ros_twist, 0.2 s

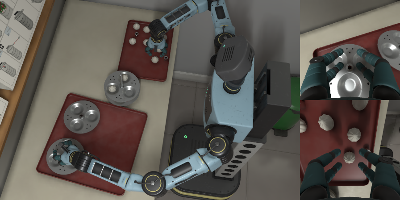R 379 -353 807, 0 -9 -100, -100 0 0, 39, tips 19 -28 131, 19 27 131, -19 28 131, -19 -28 131. L 729 247 818, 65 -36 -67, -48 -88 0, 28, tips 19 22 131, 19 -22 131, -19 -23 131, -19 23 131. Base. Camera 305 699 2390, 4 -44 -90, -99 -14 3

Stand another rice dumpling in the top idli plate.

right_twist: {linear: {x: 0.000, y: 0.000, z: -0.021}, angular: {x: 0.00, y: 0.00, z: 0.00}}
right_gripper: {position: 0.039}
right_thumb: {thumb_x: 0.000, thumb_y: 0.000, thumb_z: 0.000}
right_index: {index_x: 0.000, index_y: 0.000, index_z: 0.000}
right_middle: {middle_x: 0.000, middle_y: 0.000, middle_z: 0.000}
right_ring: {ring_x: 0.000, ring_y: 0.000, ring_z: 0.000}
left_twist: {linear: {x: 0.000, y: 0.000, z: 0.000}, angular: {x: 0.00, y: 0.00, z: 0.00}}
left_gripper: {position: 0.028}
left_thumb: {thumb_x: 0.000, thumb_y: 0.000, thumb_z: 0.000}
left_index: {index_x: 0.000, index_y: 0.000, index_z: 0.000}
left_middle: {middle_x: 0.000, middle_y: 0.000, middle_z: 0.000}
left_ring: {ring_x: 0.000, ring_y: 0.000, ring_z: 0.000}
cmd_vel: {linear: {x: 0.000, y: 0.000}, angular: {z: 0.00}}
